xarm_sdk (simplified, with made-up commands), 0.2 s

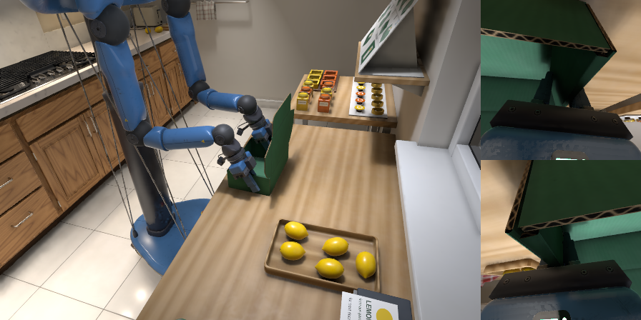R 504 -209 29, 49 -4 -87, 9 100 0, 13. L 518 25 42, 45 6 -89, 8 99 10, 33. Base. Camera 743 -1033 728, -28 78 -56, 95 29 -6
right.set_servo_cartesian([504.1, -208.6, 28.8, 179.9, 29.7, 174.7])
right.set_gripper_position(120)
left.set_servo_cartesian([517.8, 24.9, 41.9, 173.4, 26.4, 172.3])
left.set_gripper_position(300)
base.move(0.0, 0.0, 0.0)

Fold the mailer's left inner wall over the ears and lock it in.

right.set_servo_cartesian([503.3, -207.6, 19.5, 180.1, 30.1, 175.1])
right.set_gripper_position(37)
left.set_servo_cartesian([520.8, 30.8, 34.6, 171.2, 25.7, 171.9])
left.set_gripper_position(0)
base.move(0.1, 0.2, 0.0)
